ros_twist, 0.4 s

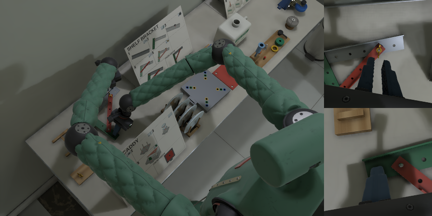R 716 41 21, -5 47 -88, 99 11 0, 0. L 895 -85 104, 4 0 -100, -29 -96 -2, 14. Base. Camera 202 462 1649, 24 -38 -89, -72 -69 10

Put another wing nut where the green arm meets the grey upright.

right_twist: {linear: {x: 0.000, y: 0.000, z: 0.000}, angular: {x: 0.00, y: 0.00, z: 0.00}}
right_gripper: {position: 0.000}
left_twist: {linear: {x: -0.057, y: 0.145, z: 0.139}, angular: {x: 0.00, y: 0.01, z: -0.11}}
left_gripper: {position: 0.014}
cmd_vel: {linear: {x: 0.000, y: 0.000}, angular: {z: 0.000}}
